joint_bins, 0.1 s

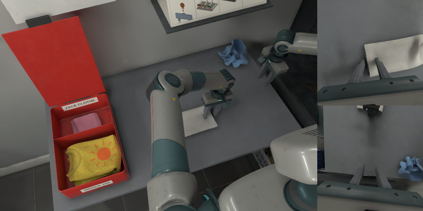R joints 87 57 -101 102 -98 74 -43, 608 -369 141, 8 0 -100, 100 1 8, 40. L joints 85 -10 -123 69 -84 65 -101, 582 -107 16, 0 12 -99, -1 99 12, 42. Torso joints 744. Base. Camera 2 270 1126, 54 -12 -83, -30 -95 -6

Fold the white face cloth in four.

128 128 128 128 128 128 128 79 128 128 128 128 128 128 128 84 128 128 128 128
